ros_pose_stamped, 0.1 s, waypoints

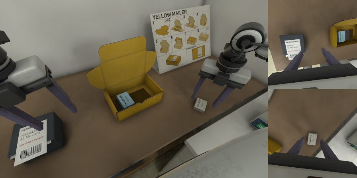R 314 -421 46, 0 0 -100, -83 -56 0, 73. L 388 102 142, 2 -14 -99, 12 -98 14, 84. Base. Camera 144 -31 439, 63 -27 -73, -39 -92 0
right_pose: {position: {x: 0.3143, y: -0.4209, z: 0.0459}, orientation: {x: 0.883, y: -0.469, z: -0.002, w: 0.000}}
right_gripper: {position: 0.0726}
left_pose: {position: {x: 0.3880, y: 0.1025, z: 0.1419}, orientation: {x: 0.996, y: 0.061, z: 0.005, w: 0.069}}
left_gripper: {position: 0.0844}
base: {forward: 0.0000, left: 0.0000, turn_left: 0.000}

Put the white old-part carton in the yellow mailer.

right_pose: {position: {x: 0.3137, y: -0.4206, z: 0.0221}, orientation: {x: 0.884, y: -0.468, z: 0.001, w: 0.001}}
left_pose: {position: {x: 0.3880, y: 0.1021, z: 0.1421}, orientation: {x: 0.996, y: 0.061, z: 0.005, w: 0.069}}
base: {forward: -0.0001, left: 0.0000, turn_left: 0.000}
